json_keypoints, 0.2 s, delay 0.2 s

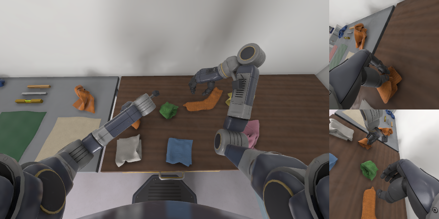R 501 -158 993, 1 6 -100, 26 96 6, 30, tips 15 24 124, 22 70 126, 4 69 125, -12 70 121, -27 72 110. L 468 167 835, -6 5 -100, -61 -79 0, 0, tips 13 -40 124, 21 -51 126, 9 -54 127, -13 -47 122, -28 -49 109. Base. Head 0 57. Camera 104 0 1471, 54 0 -84, 0 -100 0
{"right": {"points": [499.8, -164.9, 1113.0, 494.7, -182.4, 991.8, 507.7, -133.9, 994.7], "thumb": [14.7, 24.3, 124.4], "index": [21.5, 69.7, 125.7], "middle": [4.1, 69.4, 124.9], "ring": [-12.4, 69.7, 121.4], "little": [-27.1, 72.0, 109.5]}, "left": {"points": [474.8, 161.1, 954.7, 461.8, 159.0, 835.0, 474.0, 174.8, 835.1], "thumb": [13.1, -40.0, 124.4], "index": [21.3, -51.4, 125.9], "middle": [9.2, -54.3, 127.3], "ring": [-12.6, -47.0, 121.8], "little": [-27.7, -49.0, 109.5]}, "base": [0.0, 0.0, 0.000], "head": [-0.001, 1.001]}

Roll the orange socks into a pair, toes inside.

{"right": {"points": [499.6, -164.7, 1113.1, 494.5, -182.2, 991.9, 507.5, -133.6, 994.8], "thumb": [14.8, 24.3, 124.4], "index": [21.5, 69.8, 125.7], "middle": [4.2, 68.9, 125.4], "ring": [-13.0, 70.0, 121.4], "little": [-27.1, 72.2, 109.5]}, "left": {"points": [476.2, 159.3, 948.9, 455.8, 162.2, 830.3, 468.0, 178.0, 830.3], "thumb": [20.3, -80.8, 100.9], "index": [18.7, -26.7, 113.0], "middle": [5.3, -38.8, 119.3], "ring": [-12.4, -47.3, 121.2]}}
